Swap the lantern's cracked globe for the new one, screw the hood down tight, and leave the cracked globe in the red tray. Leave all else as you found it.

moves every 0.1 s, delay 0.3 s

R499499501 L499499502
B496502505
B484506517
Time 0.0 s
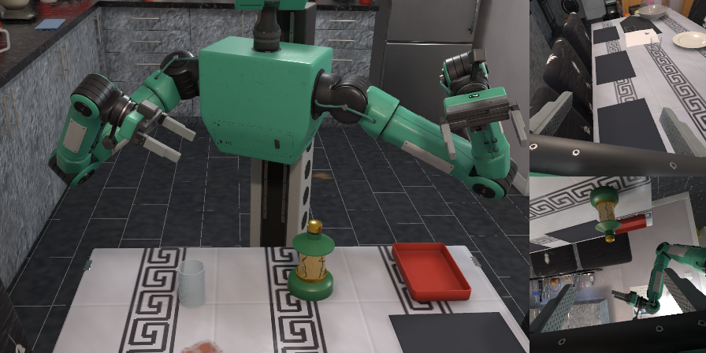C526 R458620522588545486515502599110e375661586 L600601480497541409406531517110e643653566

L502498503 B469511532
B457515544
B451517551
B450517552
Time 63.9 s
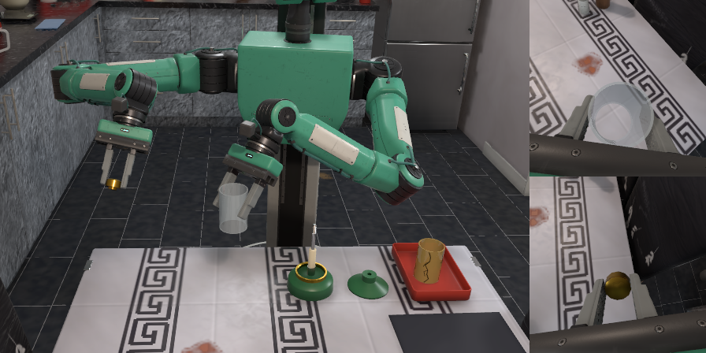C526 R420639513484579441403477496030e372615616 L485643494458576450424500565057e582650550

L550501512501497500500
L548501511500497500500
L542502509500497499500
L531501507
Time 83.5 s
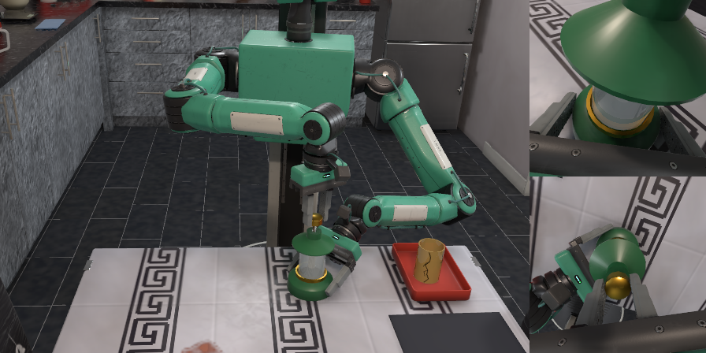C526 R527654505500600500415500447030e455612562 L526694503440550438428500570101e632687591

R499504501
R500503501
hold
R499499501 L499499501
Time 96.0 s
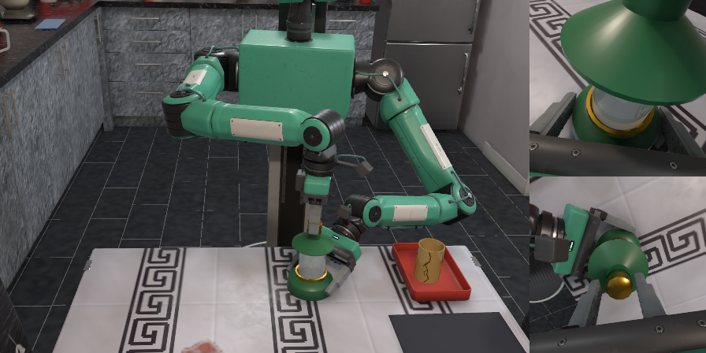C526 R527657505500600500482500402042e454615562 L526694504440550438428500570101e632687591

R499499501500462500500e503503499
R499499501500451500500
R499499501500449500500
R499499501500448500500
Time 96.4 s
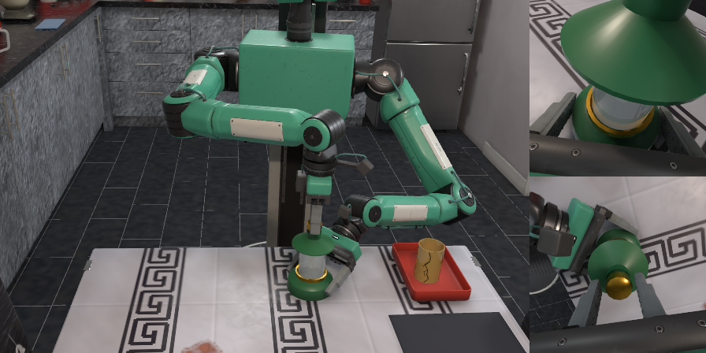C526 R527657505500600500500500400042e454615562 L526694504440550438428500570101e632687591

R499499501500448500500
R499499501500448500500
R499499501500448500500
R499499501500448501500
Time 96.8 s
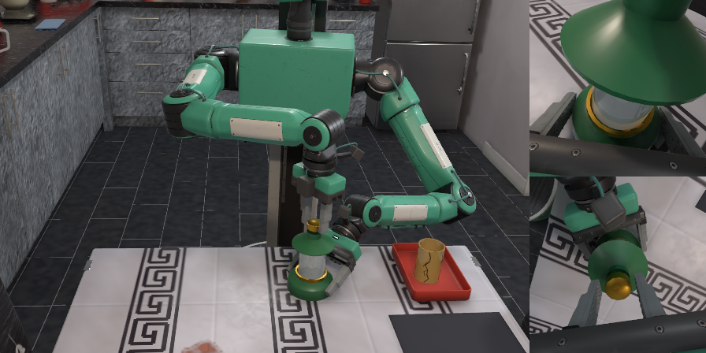C526 R527657505500600500570500429042e454615562 L526694504440550438428500570101e632687591

R499499501500448501500
R500499501501448500500
R499499501501448500500
R499499502500449500500
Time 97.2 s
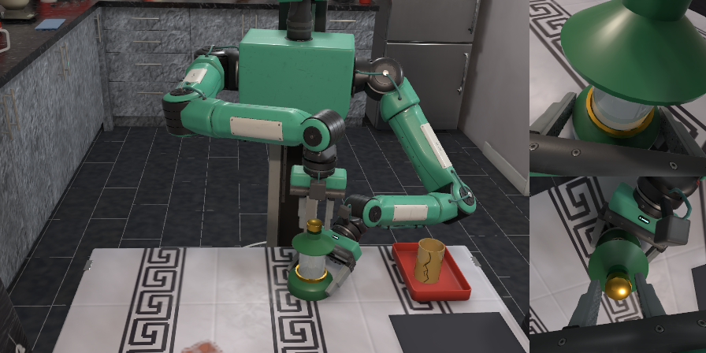C526 R527657505499600500600501498042e454614562 L526694504440550438428500570101e632687591

R499498502500448500500
R499499501500448500500
R499499501500448500500
R499499501501448500500e503504500
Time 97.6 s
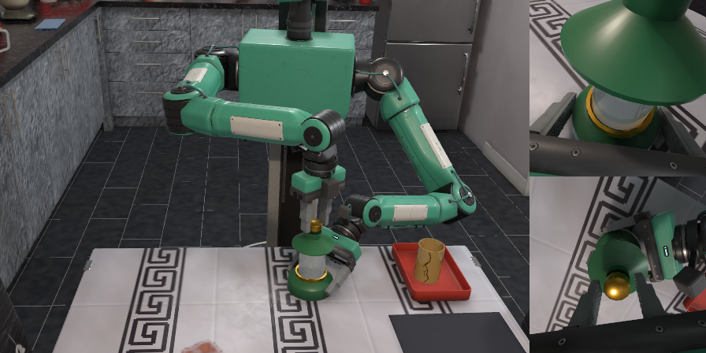C526 R527657505499600500572501569042e454613562 L526694504440550438428500570101e632687591

R499499501501448500500
R500499501501448500500
R499498501500448500500
R499500502500448500500
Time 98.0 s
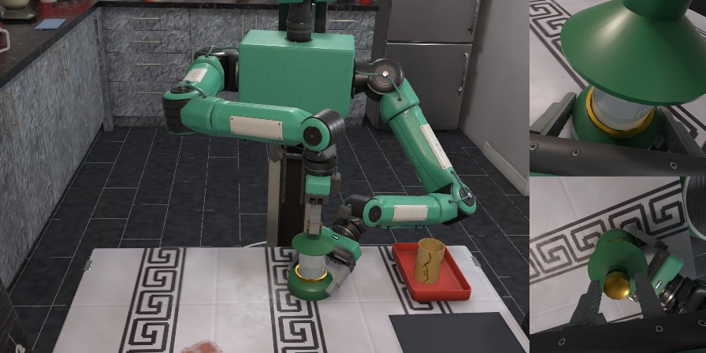C526 R527657505500600500503500600042e454613562 L526694504440550438428500570101e632687591

R499500501500448500500
R499499501501448500500
R499498501501448500500
R499499501500448500500
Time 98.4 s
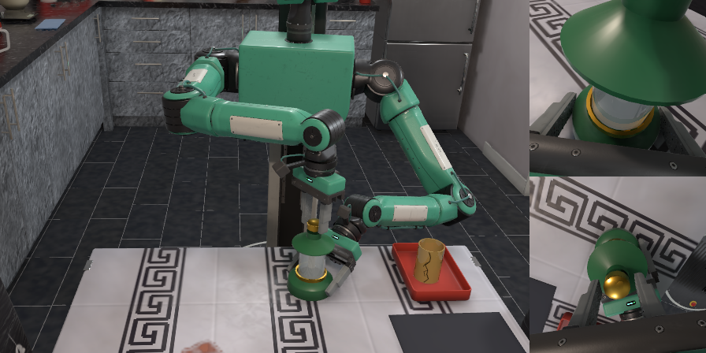C526 R527657505500600500432500573042e454613562 L526694504440550438428500570101e632688590

R499499501500449500500
R499499501500448500500
R500499501500449500500
R499499502500466500500
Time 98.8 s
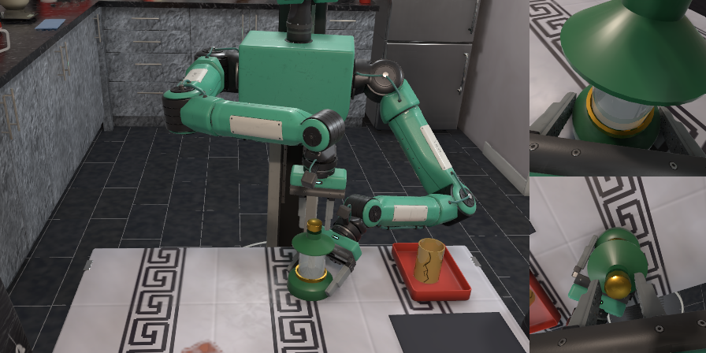C526 R527657505500600500400500504042e454613562 L526694504440550438428500570101e632688590

R499499502500486500500
R499499501
hold
R499499501500501500460
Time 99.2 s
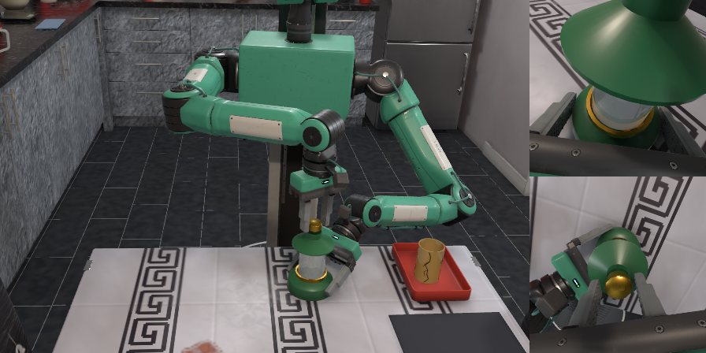C526 R527657505500600500415500447042e454613562 L526694504440550438428500570101e632688590

R499499501500500500460
R499499501500500500464
hold
R500499501499502500500
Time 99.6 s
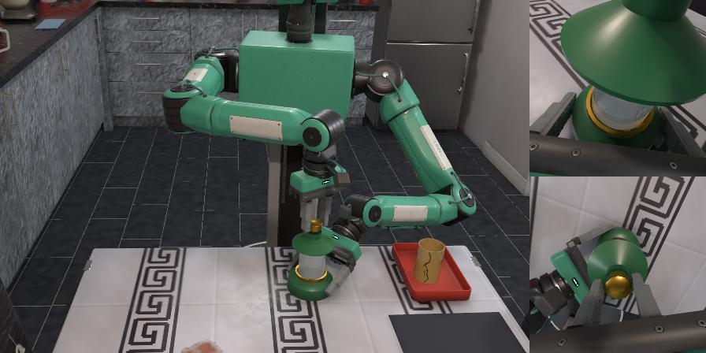C526 R527657505500600500415500447031e454613562 L526694504440550438428500570101e632688590

R500499501499517500500
R500499501500538500500
R499499501500549500500
R499499502499551500500
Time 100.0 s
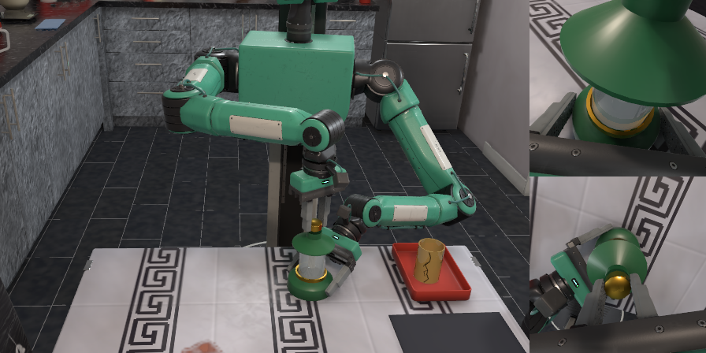C526 R527657505500600500413500450031e454612562 L526694504440550438428500570101e632688590

R499499501499552500500
R499499501500552500500
R499499501500552500500
R499499501499552500500
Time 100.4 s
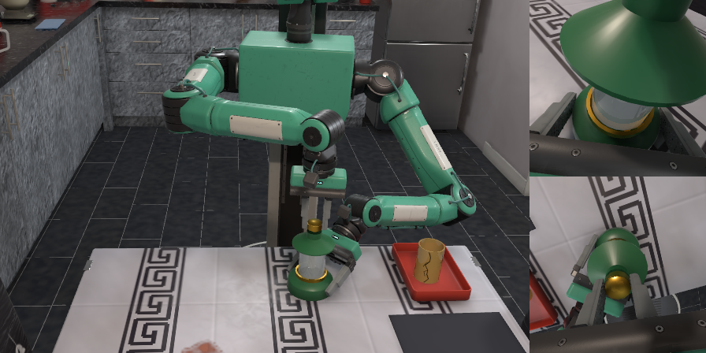C526 R527657505500600500402500519031e454612562 L526694504440550438428500570101e632688590

R499499502499552500500e501505500
R499499502499552500500
R499499501499551500500
R499499501499552499500
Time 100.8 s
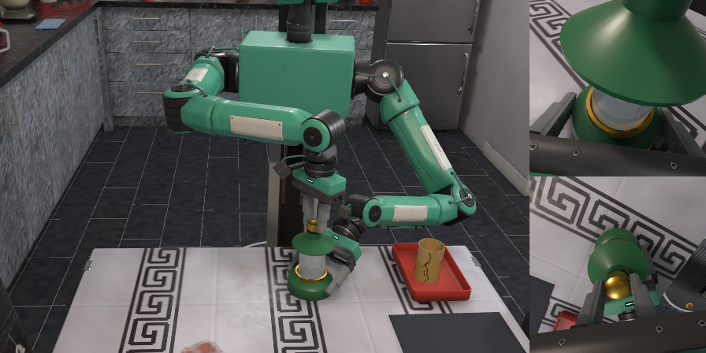C526 R527657505500600500444500583031e454612562 L526694504440550438428500570101e632688590

R499499502499552500500
R499499502499552500500
R499499502499552500500
R499499502499552500500
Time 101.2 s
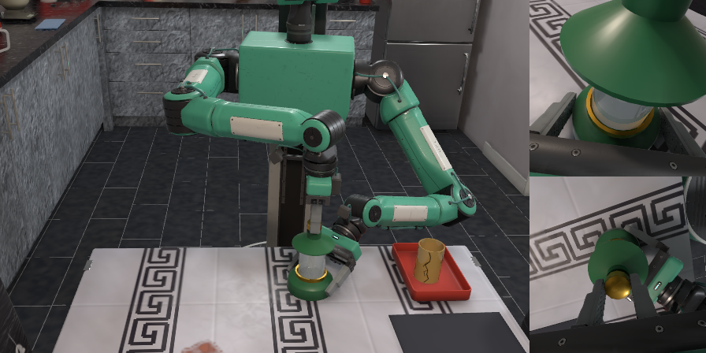C526 R527657505500600500518500598031e454613562 L525694504440550438428501570101e632688590

R499499501499551500500
R499499501499551500500
R499499502500552500500
R499499502500552500500e502506500
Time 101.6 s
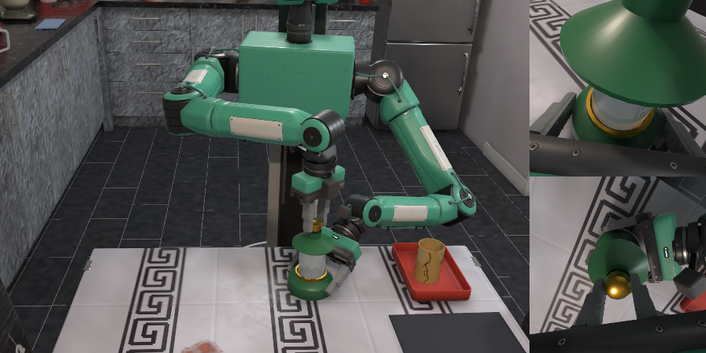C526 R527657505500600500582500557031e454614562 L525693504440550438428501570101e632688590

R499499502500552500500
R499499502500552500500
R500499502500552500500
R500499502500552500500
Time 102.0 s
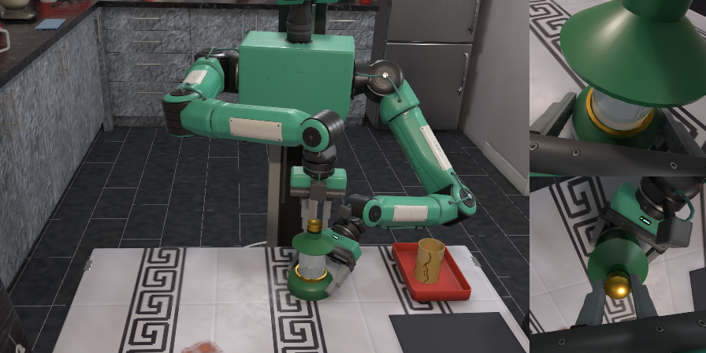C526 R527657505500600500599500483031e454614562 L525693504440550438428500570101e632688590

R500499502500552500500
R499499502500552500500
R500499502499552500500
R500499502499550500500
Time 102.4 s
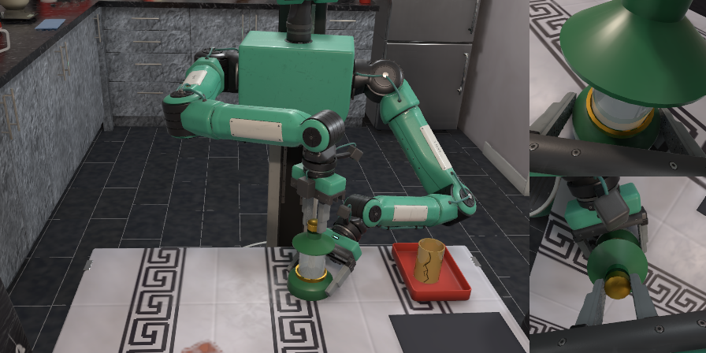C526 R527657505500600500559500419031e454615562 L526693504440550438428500570101e632688590

R500499502500534500500
R499499501500514500500
hold
hold
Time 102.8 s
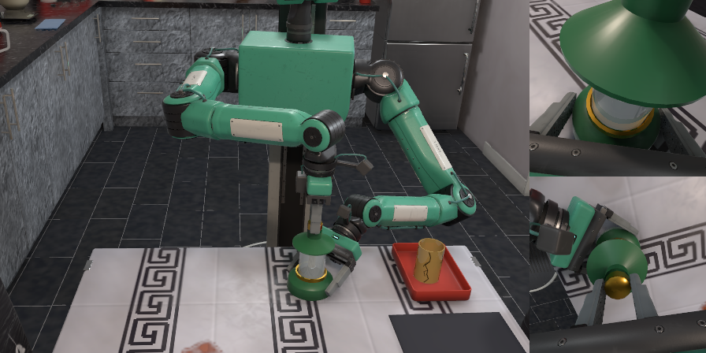C526 R527657505500600500489500401031e454615562 L526693504440550438428500570101e632688590

R500499502500500500511
hold
hold
hold
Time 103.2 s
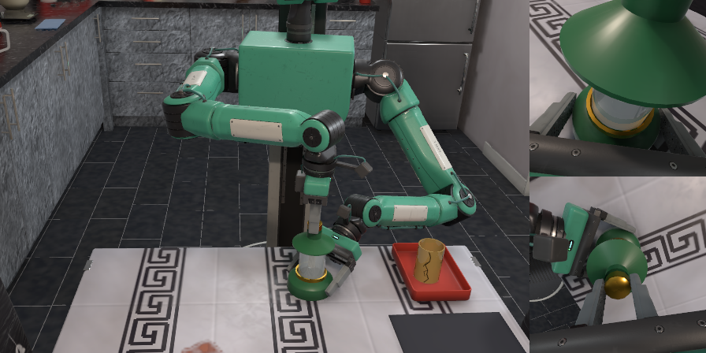C526 R527657505500600500483500401031e454616562 L526694504440550438428500570101e632688590

R498499500500492500500
R498499501500472500500
R499499501500455500500
R499498501500449500500
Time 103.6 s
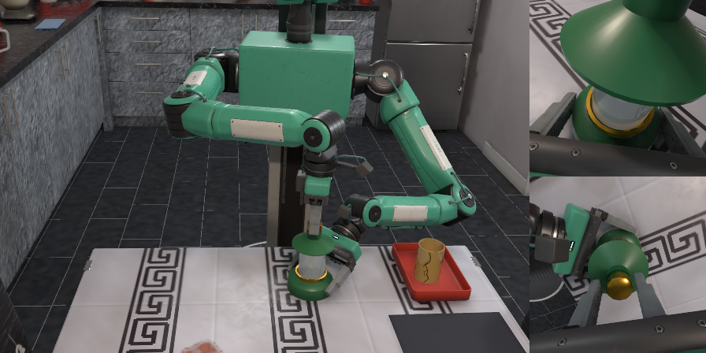C526 R527657505500600500484500401042e454616562 L526694504440550438428500570101e632688590

R499499501500448500500
R499499501500448500500
R499499501500449500500
R500499501500448500500
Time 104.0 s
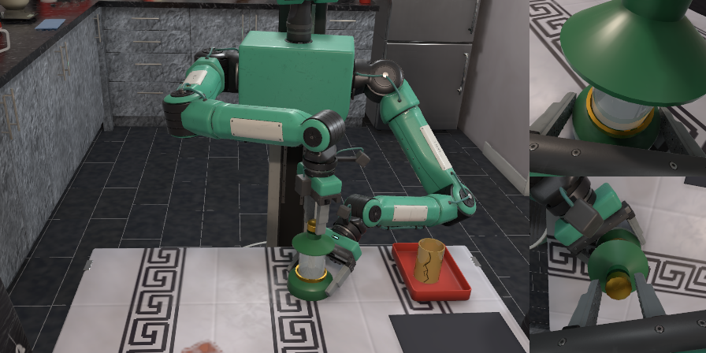C526 R527657505500600500547500412042e454615562 L526694504440550438428500570101e632688590

R500499501500448500500
R499499501500448500500
R499499501500449500500
R499499501500449500500
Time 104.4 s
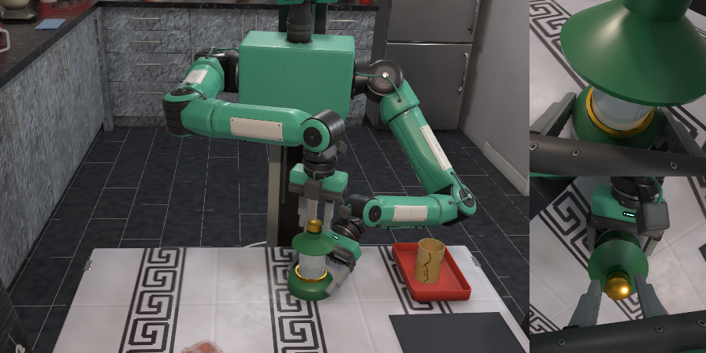C526 R527657505500600500596500471042e454614562 L526694504440550438428500570101e632688590

R499499502501448500500
R499499502501448500500
R499499501500448500500
R499499501500448500500
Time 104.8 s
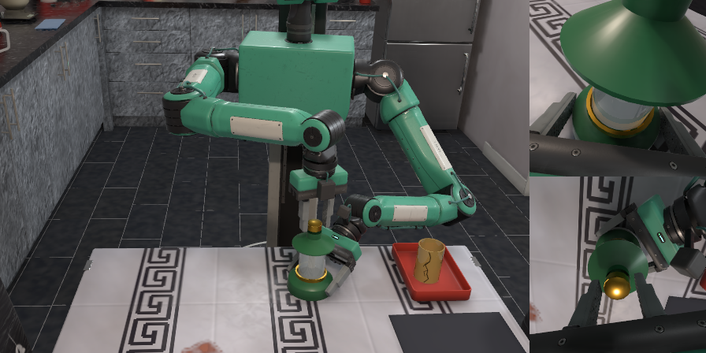C526 R527657505500600500589500546042e454614562 L526694504440550438428500570101e632688590

R499499501500448500500
R499499501500448500500
R499499501500448500500
R499499501500448500500
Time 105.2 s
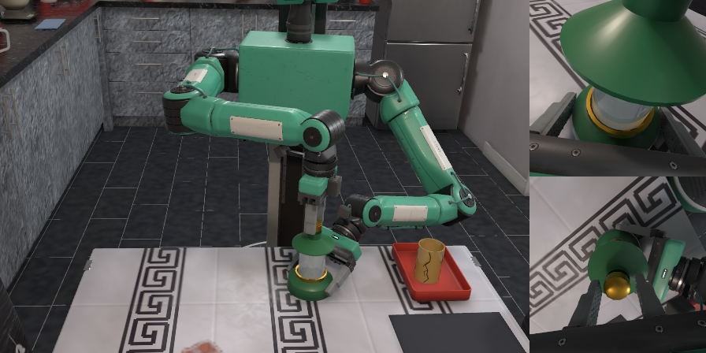C526 R527657505500600500531500595042e454613562 L526694504440550438428500570101e632688590

R499499501500449500500
R499499501501449500500
R500499501501448501500
R500499501500448500500
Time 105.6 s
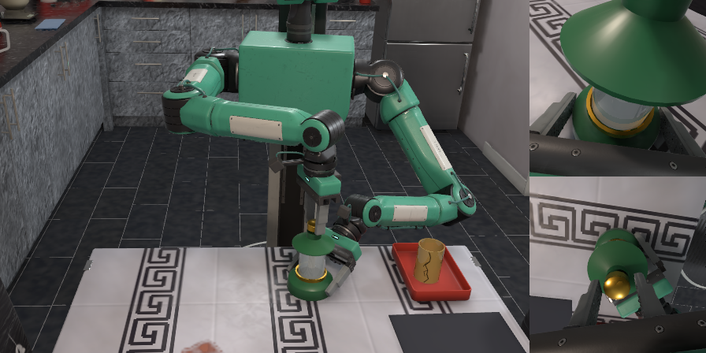C526 R527657505500600499455500589042e453613562 L526694504440550438428500570101e632688590

R499498502500449500500
R498499501500449500500
R499499501500448500500
R499499501500448500500
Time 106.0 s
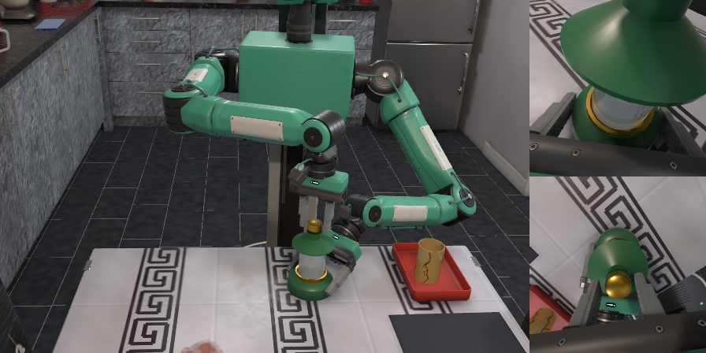C526 R527657505500600500406500533042e454612562 L526694504440550438428500570101e632688590

R499499501500456500500
R500499501500476500500
hold
hold
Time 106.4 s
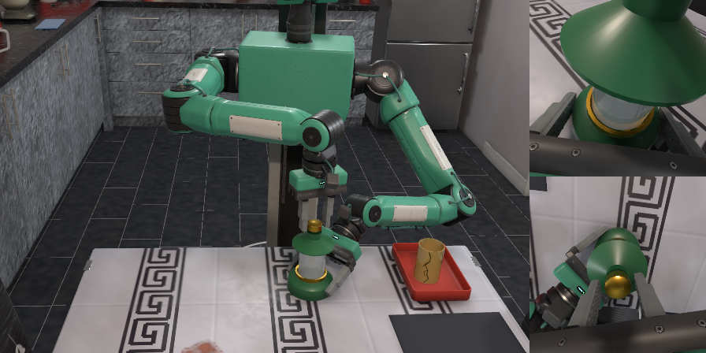C526 R527657505500600500409500458042e453612562 L526694504440550438428500570101e632688590

hold
R499499501500500500460
R499499502500500500460
R499499502500500500464
hold
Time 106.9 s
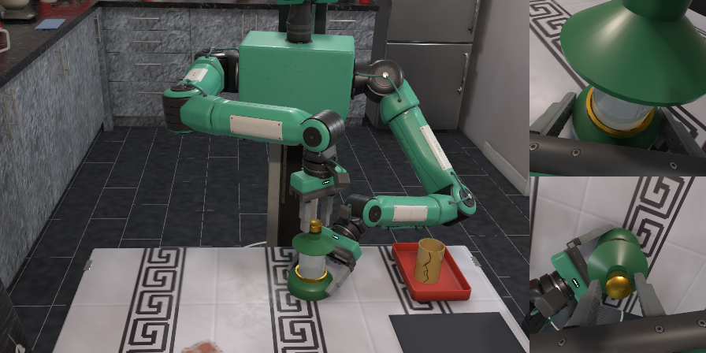C526 R527657505500600500415500447042e454612562 L526694504440550438428500570101e632688590

R499499502500508500500
R499499502500528500500
R499499502500545500500
R499499502500551500500
